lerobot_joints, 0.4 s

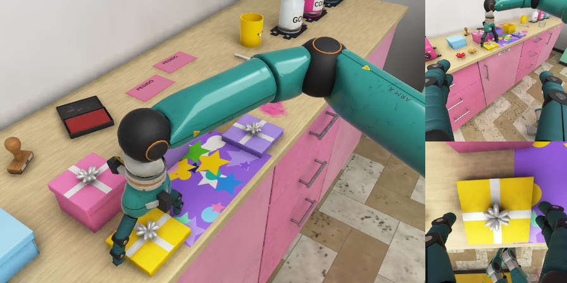R joints 90 91 -65 94 -90 83 -19, 531 -445 31, 10 -10 -99, -71 -71 0, 121, tips 0 -70 146, 12 69 147, -12 69 147. L joints 55 41 14 123 -74 83 -115, 427 102 223, 9 -96 -27, -99 -7 -7, 126, tips 0 75 145, 12 -74 147, -12 -74 147. Torso joints 394. Camera 482 -20 584, -12 -75 -65, -99 16 0
{"right_j1.pos": 89.8, "right_j2.pos": 91.4, "right_j3.pos": -64.7, "right_j4.pos": 94.1, "right_j5.pos": -89.7, "right_j6.pos": 82.9, "right_j7.pos": -18.8, "right_grip.pos": 96, "right_thumb_x.pos": 0.0, "right_thumb_y.pos": -69.8, "right_thumb_z.pos": 145.5, "right_index_x.pos": 11.5, "right_index_y.pos": 68.8, "right_index_z.pos": 146.7, "right_middle_x.pos": -11.5, "right_middle_y.pos": 68.6, "right_middle_z.pos": 146.7, "left_j1.pos": 55.5, "left_j2.pos": 40.7, "left_j3.pos": 14.1, "left_j4.pos": 123.2, "left_j5.pos": -74.2, "left_j6.pos": 83.3, "left_j7.pos": -114.7, "left_grip.pos": 100, "left_thumb_x.pos": 0.0, "left_thumb_y.pos": 75.2, "left_thumb_z.pos": 145.4, "left_index_x.pos": 11.5, "left_index_y.pos": -74.1, "left_index_z.pos": 146.5, "left_middle_x.pos": -11.5, "left_middle_y.pos": -74.1, "left_middle_z.pos": 146.5, "t1.pos": 394.2}

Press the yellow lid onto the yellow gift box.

{"right_j1.pos": 89.0, "right_j2.pos": 90.5, "right_j3.pos": -65.0, "right_j4.pos": 92.4, "right_j5.pos": -88.8, "right_j6.pos": 82.5, "right_j7.pos": -20.1, "right_grip.pos": 96, "right_thumb_x.pos": 0.0, "right_thumb_y.pos": -69.7, "right_thumb_z.pos": 145.6, "right_index_x.pos": 11.5, "right_index_y.pos": 68.7, "right_index_z.pos": 146.8, "right_middle_x.pos": -11.5, "right_middle_y.pos": 68.8, "right_middle_z.pos": 146.7, "left_j1.pos": 55.5, "left_j2.pos": 40.7, "left_j3.pos": 14.1, "left_j4.pos": 123.2, "left_j5.pos": -74.2, "left_j6.pos": 83.3, "left_j7.pos": -114.7, "left_grip.pos": 100, "left_thumb_x.pos": 0.0, "left_thumb_y.pos": 75.2, "left_thumb_z.pos": 145.4, "left_index_x.pos": 11.5, "left_index_y.pos": -74.1, "left_index_z.pos": 146.5, "left_middle_x.pos": -11.5, "left_middle_y.pos": -74.1, "left_middle_z.pos": 146.5, "t1.pos": 394.2}
